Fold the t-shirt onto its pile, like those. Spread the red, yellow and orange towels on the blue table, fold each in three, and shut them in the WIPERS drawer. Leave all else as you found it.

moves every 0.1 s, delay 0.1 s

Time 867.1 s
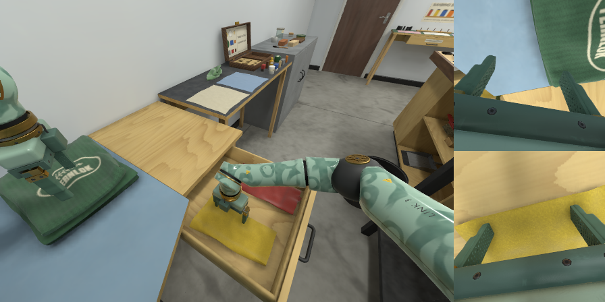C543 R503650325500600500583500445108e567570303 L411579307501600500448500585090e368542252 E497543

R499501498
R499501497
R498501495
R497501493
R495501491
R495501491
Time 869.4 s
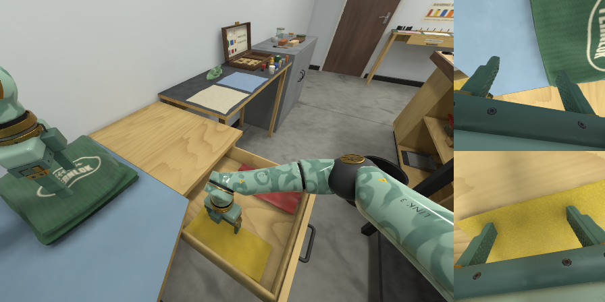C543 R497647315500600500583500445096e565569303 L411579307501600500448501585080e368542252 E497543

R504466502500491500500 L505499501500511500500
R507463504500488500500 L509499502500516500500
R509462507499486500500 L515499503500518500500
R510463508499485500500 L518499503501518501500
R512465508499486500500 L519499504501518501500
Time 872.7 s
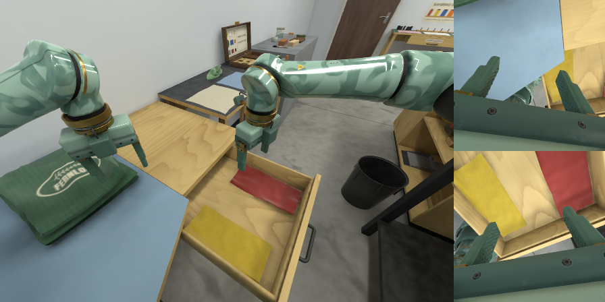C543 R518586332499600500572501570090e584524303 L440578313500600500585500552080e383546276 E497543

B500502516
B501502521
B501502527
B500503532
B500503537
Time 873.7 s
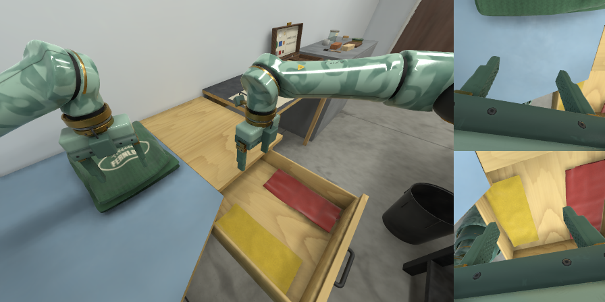C543 R518586332499600500572501570090e584524302 L440578313500600500585500552080e383546276 E497543

B501506564
B501506568
B500506571
B500507574
B501507577
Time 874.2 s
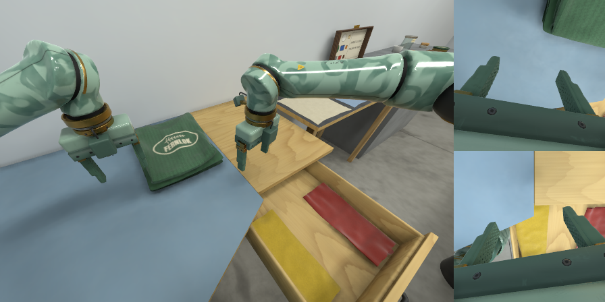C543 R518586332499600500572501570090e585524302 L440578313500600500585500552080e383546275 E497543

B501507580
B501507581
B500507582
B500507584
B501508586
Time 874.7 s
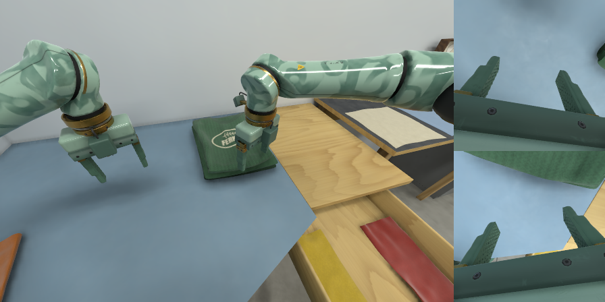C543 R518586332499600500572501570090e584524302 L440578313500600500585500552080e383546276 E497543

B501508586
B500508587
B500507586
B501507586
B501507585
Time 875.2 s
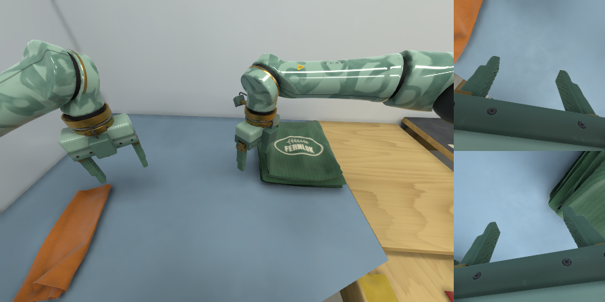C543 R519586332500600500572501570090e585524303 L440578313500600500585500552080e383546276 E497543

B501508584
B500508583
B500507581
B501507578
B501507576
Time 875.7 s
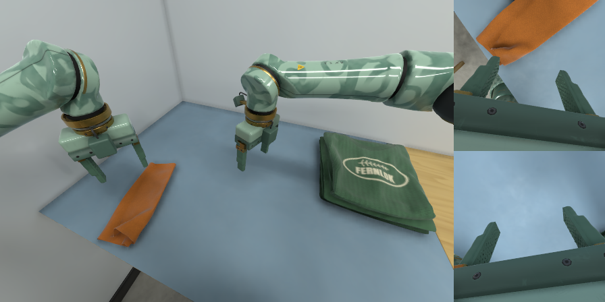C543 R519586332500600500572501570090e585524303 L440578313500600500585500552080e383546276 E497543

B500506574
B500506571
B501506567
B501505563
R500500500 B500505559
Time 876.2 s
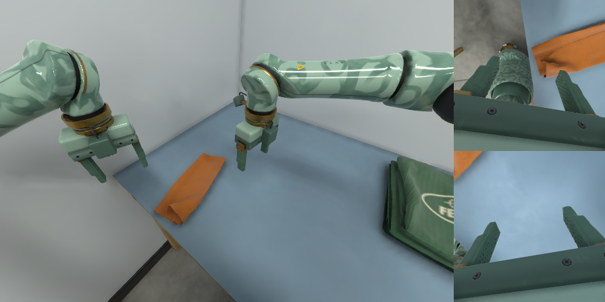C543 R518586332500600500572501570090e584524303 L440578313500600500585500552080e383546276 E497543

B500505555
B501505550
B501504546
B500503541
B500503536
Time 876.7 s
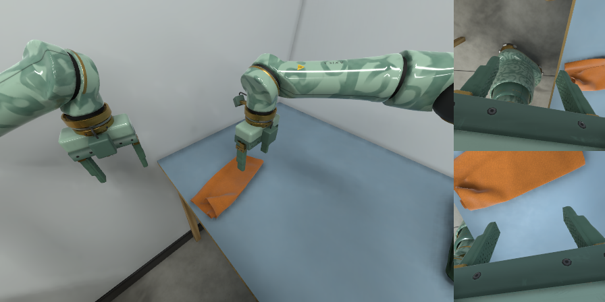C543 R518586332500600500572501570090e585524303 L440578313500600500585500552080e383546276 E497543

B500503531
B501502526
B501502520
B500502514
B500501509
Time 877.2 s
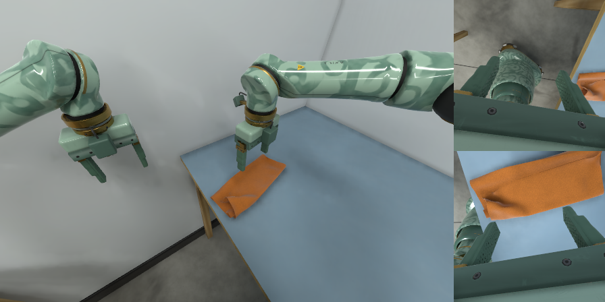C543 R518586332500600500572501570090e584524303 L440578313500600500585500552080e383546276 E497543

hold
hold
hold
hold
hold
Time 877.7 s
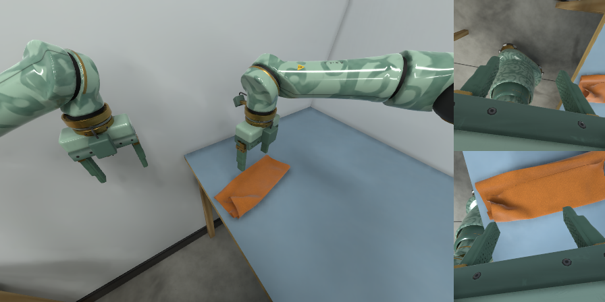C543 R518586332499600500572501570090e584524303 L440578313500600500585500552080e383546276 E497543

R501504500 L505502498501500498504
R501509501 L510504497503500495500
R502513502 L515507495505500492500
R502516503 L518511494507499490500
R502520504 L521513493508499488500
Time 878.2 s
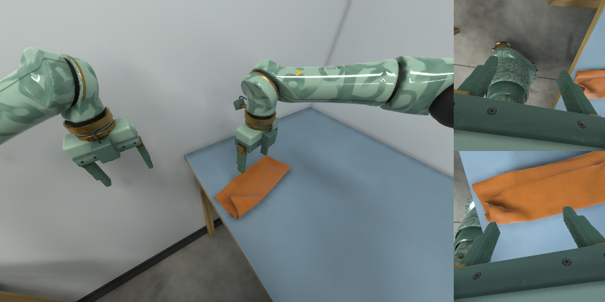C543 R519590333500600500572501570090e585526303 L444580312507600504585492552084e383550275 E497543

R502521504 L523514492508500486500
R502521503 L524515492508500486500
R502519503 L523516492508500486500
R502518502 L522517492509500486500
R501517501 L520518492509499486500e501538474
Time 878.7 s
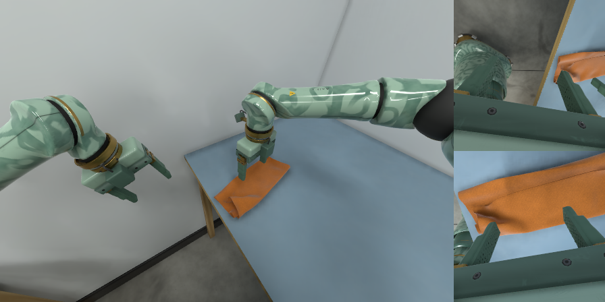C543 R520601335499600500572501569090e584532304 L456588308530594518580465549084e381566268 E497543

R501516501 L519518492509499486500
R501515501 L519518492509500485500
R501514501 L519519492509500485500
R501514500 L518520493509499486500
R501513500 L516522493509499486500
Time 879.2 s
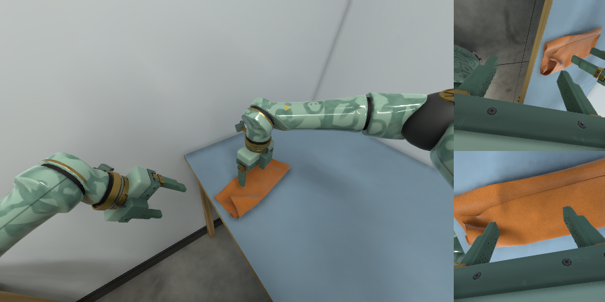C543 R520610336499600500572501569090e584537305 L467598304554578533566437541084e383586251 E497543

R501511500 L516522492509500486500
R500510500 L514521493509500487500e514525454
R501509500 L512519494508499489500e515520459
R501506500 L509515495506499491500e512513469
R500504500 L506511496504500494500e508508478
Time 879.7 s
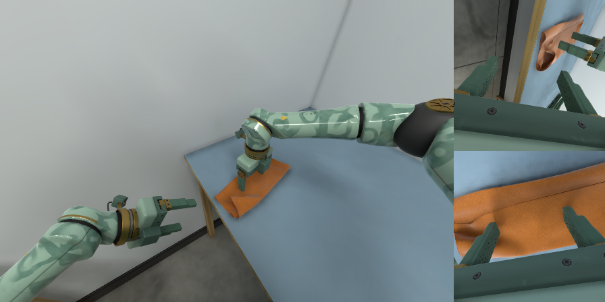C543 R521616336499600500572501569090e583541305 L475609301570556544548417530084e389600228 E497543

R500502500500500499500 L503506498502500497500e504504489
L501502499
hold
R500499499
hold
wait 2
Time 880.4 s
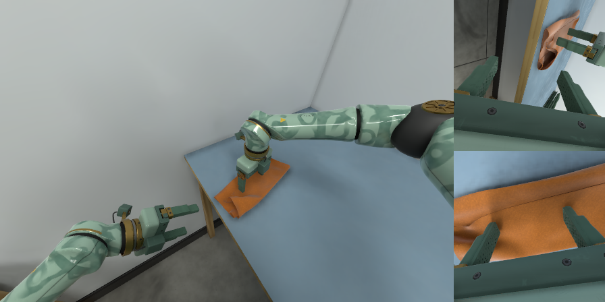C543 R521617336500600500572500569090e583542305 L477612300573550546543414526084e391602222 E497543

R500500500
R500501500
R500502499
R500502499
hold
R500501500
R500502500
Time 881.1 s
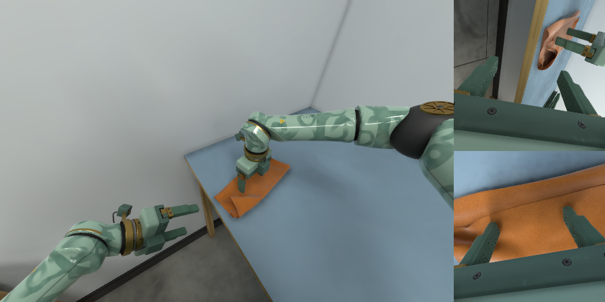C543 R521618336500600500572500569090e583542305 L477612300573550546543414526084e391602222 E497543

hold
R500501499
R500501499
hold
hold
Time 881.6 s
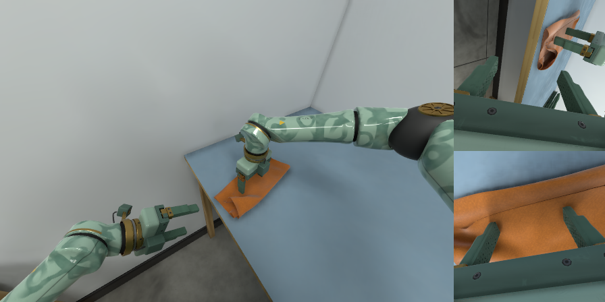C543 R521619336500600500572500569090e582543305 L477612300573550546543414526084e391602222 E497543

hold
R500500500
R500501500
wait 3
R500501500
hold
hold
R500501499
R499501497501501500500
R498501495501502500500
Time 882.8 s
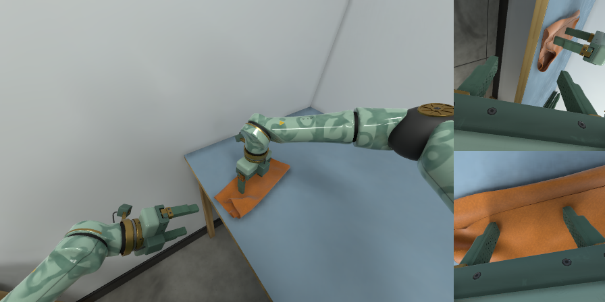C543 R520619336500600500572500569090e582543305 L477612300573550546543414526084e391602222 E497543

R496501493500502500500
R495501492500503500500
R495501491500504500500
R495501490500504500500
R494501490500504499500
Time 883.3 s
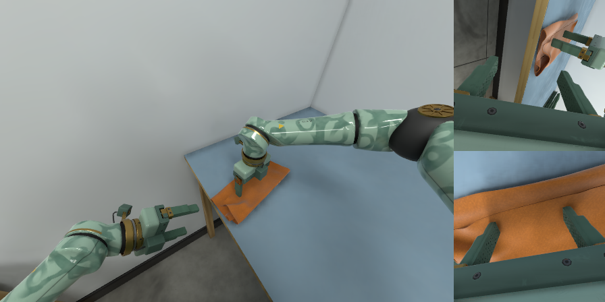C543 R518619333499600500576501565090e583543305 L477612300573550546543414526084e391602222 E497543

R494501490500503499500
R494501490500503500500
R494501490500504500500
R494501490500504500500
R494502490500503500500
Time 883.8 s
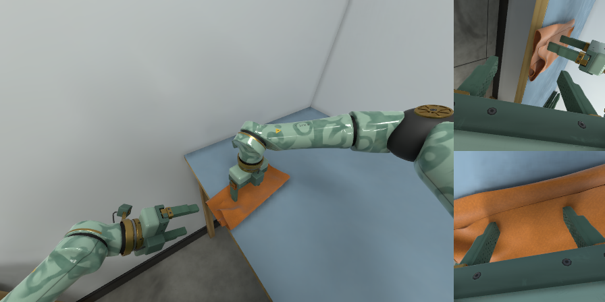C543 R515619328499600500580501560090e582544306 L477612300573550546543414526084e391602222 E497543

R495501491500503500500
R496501492500503500500
R497502494
R498501495500501499500
R499501497
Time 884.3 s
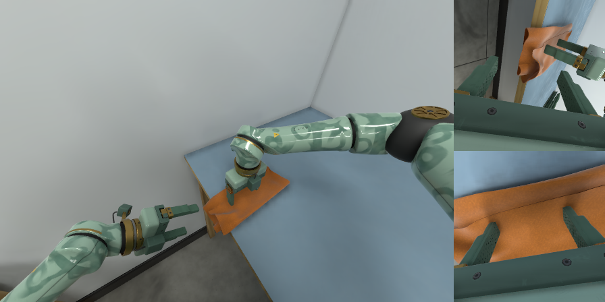C543 R513619324499600500583501556090e581544306 L477612300573550546543414526084e391602222 E497543

hold
hold
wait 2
R500495499 L501501500501500498500
R501488499 L502502500503500496500
R501481500 L504502499504499494500
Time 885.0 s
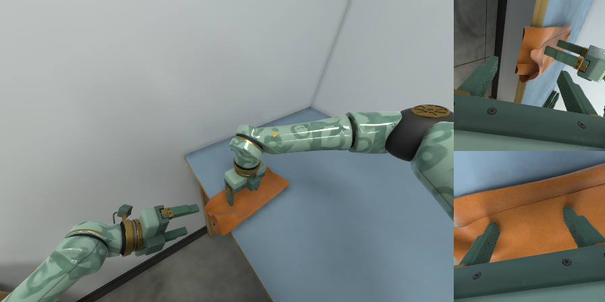C543 R513618324500600500583500556090e581544306 L477612300574548546541412525084e391602221 E497543

R502476500 L505503499504499493500
R504475499 L506504500504500492500
R507477498500499500500 L505504500505501493500
R513481494499498500500 L504504500504500494500
R519483491499498500500 L503503500503500495500
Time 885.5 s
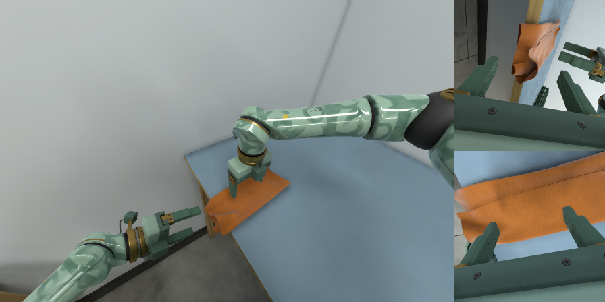C543 R516606323500600500582500557090e584537305 L480614301580535549529406518084e393603216 E497543

R525485488500498500500 L504503500503500495500
R530486486500497500500 L503503500503500495500
R534487484499497500500 L503502499503500495500
R536488483499498500500 L502503499503500495500
R537489483499498499500 L503502500504500495500
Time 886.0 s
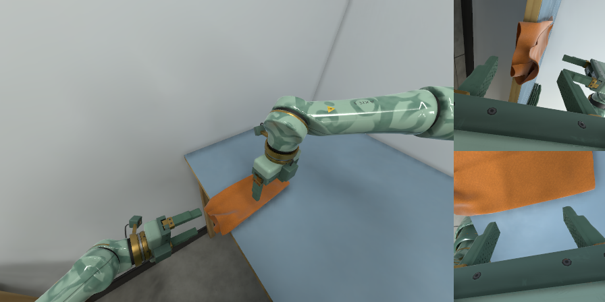C543 R531598316499600500579501561090e598531298 L482616301583524551520403513084e392603215 E497543

R538489483499497499500 L503502501504500496500
R536490485 L503502501503500495500
R534489487500498500500 L503503501503500495500
R529489490500497500500 L504503501503500495500
R524489494499498499500 L505503502503500496500
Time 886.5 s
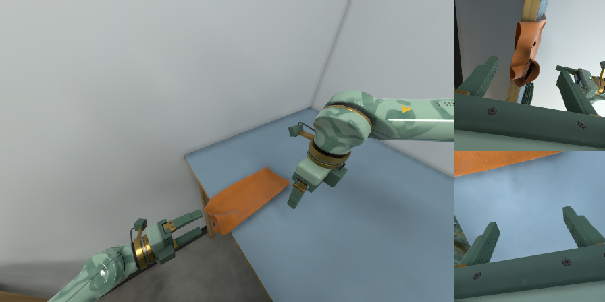C543 R550592309499600501577500564090e617529284 L483618301584513552511401507084e394604215 E497543

R517488500499501499500 L507503504502499496500
R510487506499504499500 L510502506502499497500e520513498
R502487514500507499500 L516502510e522514505
R495489520500509500500 L521502513e520512513
R493491519500509500500 L520501512
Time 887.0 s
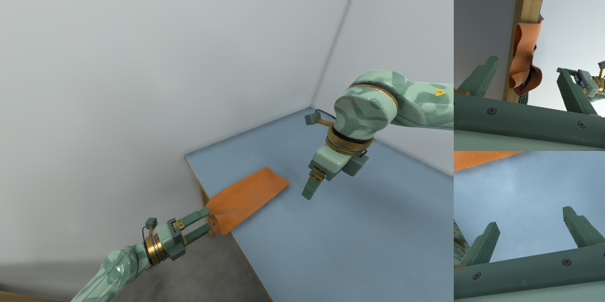C543 R556586312500600500581500559090e621527279 L489619305584506553506400503084e404610214 E497543

R494494515500507500500 L514501508
R496496508 L508500504
hold
hold
hold
L498498498500501500470
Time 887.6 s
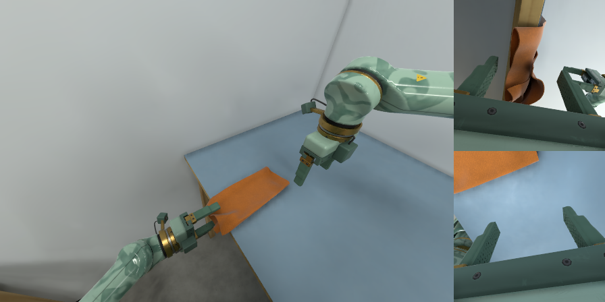C543 R554584317499600499585501553090e617525282 L495619309584507553506400503084e409613219 E497543

L496496497
L496495498
L498494499
L499493499
L500494499
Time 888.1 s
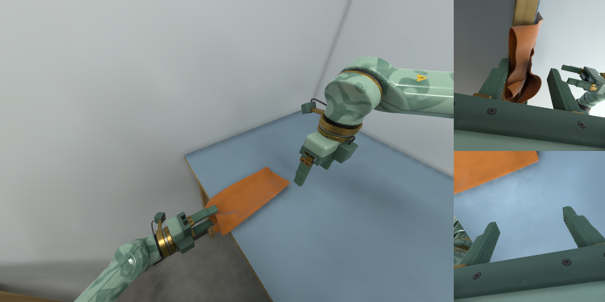C543 R554584317499600500585501553090e617525282 L493617308585507553506400503054e407612219 E497543

L500495500
L501496501
L503498502
L505499502
hold
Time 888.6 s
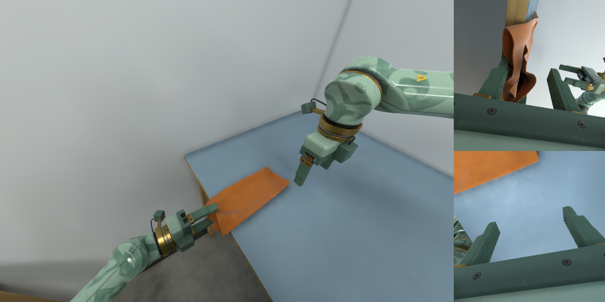C543 R554584317499600500585501553090e617525282 L494615308585507553506400503054e406612220 E497543

hold
L500500500
hold
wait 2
L500502499499500500476
L499504499
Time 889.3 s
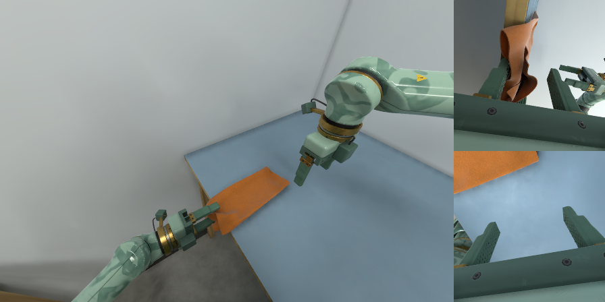C543 R554584317499600500585501553090e617525282 L495615309585507552506400503054e407612220 E497543

L499505499500500500500
L499504499
L500503499
hold
hold
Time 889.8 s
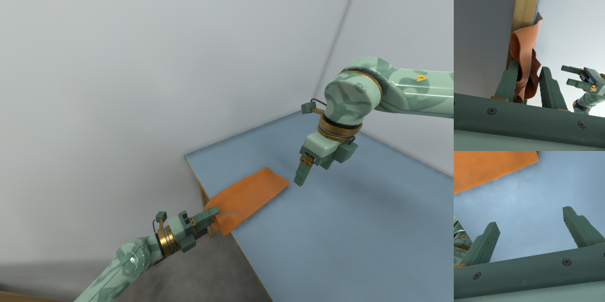C543 R554584317499600500585501553090e617525282 L494618308585507552506400504030e407612220 E497543

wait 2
L499502500500500500490
L499504500500500500490
L500503499500500500490
L500501499500500500490
L500500500500500500494
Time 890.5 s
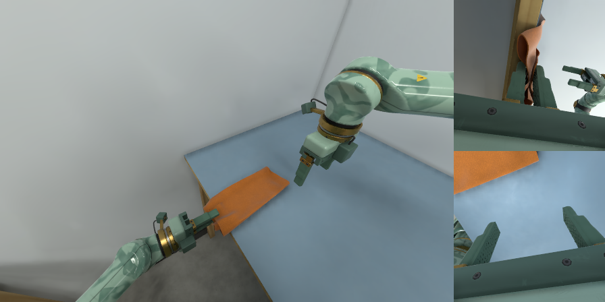C543 R554584317499600500585501553090e617525282 L494619308585507552506400504012e408613219 E497543

L500500500500500500495
hold
hold
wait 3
L500496500500500501500
L500493500499500503500
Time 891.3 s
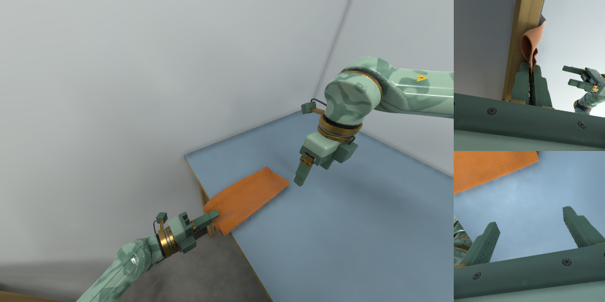C543 R554584317499600500585501553090e617525282 L494619308585507552506400504004e408613219 E497543

L501490500498500504500
L502487500497500505500
L503484500495501508500
L503483502493500510500
L502485503493499511500
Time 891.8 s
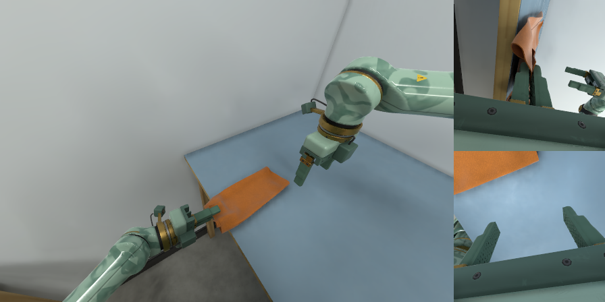C543 R554584317499600500585501553090e617525282 L495612309584520551517402510004e406612222 E497543

L503487503493500510500
L503489502494500508500
L502492501496500506500
hold
hold
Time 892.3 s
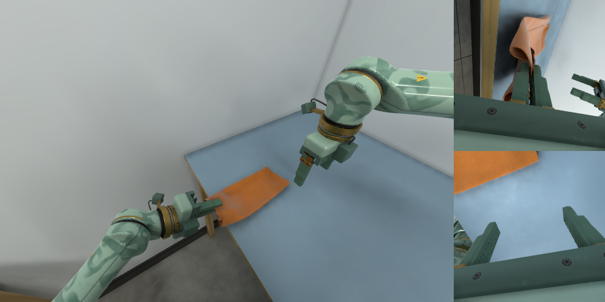C543 R554584317500600500585501553090e617525282 L496607310579537549532407519004e411614230 E497543

hold
L502497500499500502500
L503495501497500504500
L504492502496500506500
L505490502495500508500
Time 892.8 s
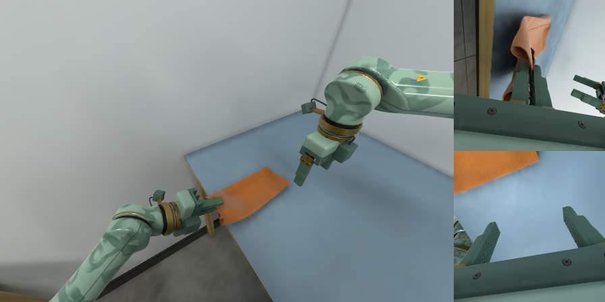C543 R554584317499600500585501553090e617525282 L497606310577542548536409522004e412614233 E497543

L506487503494500509500
L506484503493500510500
L506483503493501511500
L507483503493501511500
L507482503493500511500
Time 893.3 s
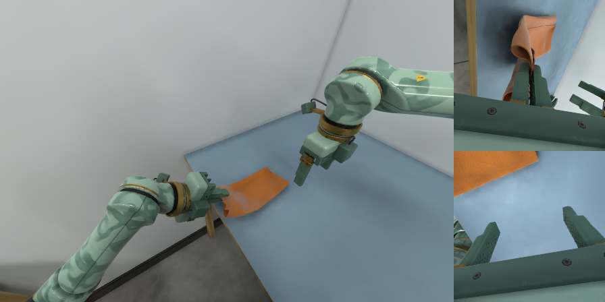C543 R554584317500600500585501553090e617525282 L500598312568560542551420532004e416610252 E497543

L507481503493500511500
L507480504493501511500
L508480504492501511500e514466544
L508478504493500511500
L509477504493500511500
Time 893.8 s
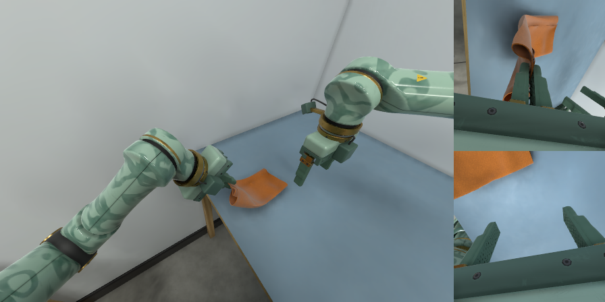C543 R554584317500600500585501553090e617525282 L504589314553578533566437541004e422595277 E497543

L509476504493501511500
L508475504493501511500
L507475503493500510500
L505474502493500510500
L503474500493501511500
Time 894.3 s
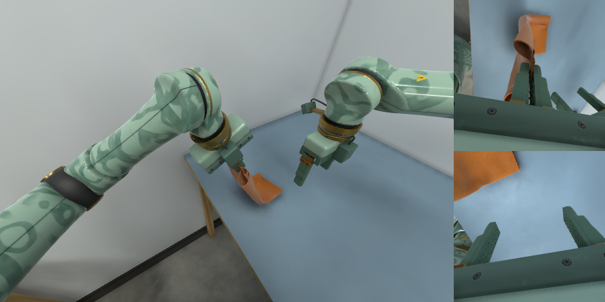C543 R554584317500600500585501553090e617525282 L508576317536591522577458548004e428569295 E497543

L501474499493501511500
L501474498493500510500e513456507
L501474497494500510500
L501474495494500511500
L500474494494500511500
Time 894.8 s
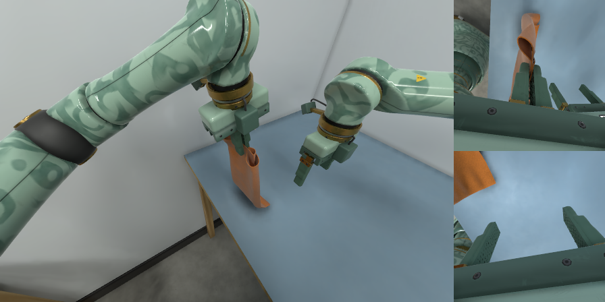C543 R554584317500600500585501553090e617525282 L509562316517598510583480552004e435543301 E497543

L499475494494500509500
L499477494495500508500
L499482495496500506500e507470493
L499487496497500504500e505477494
L499493498e504487497
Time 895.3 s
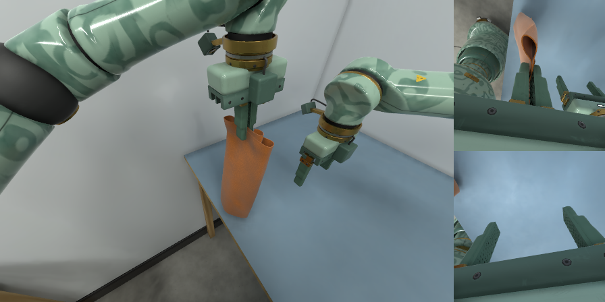C543 R554584317500600500585501553090e617525283 L508551314502600501585498553004e441522299 E497543

L499497499500500501500
hold
hold
hold
hold
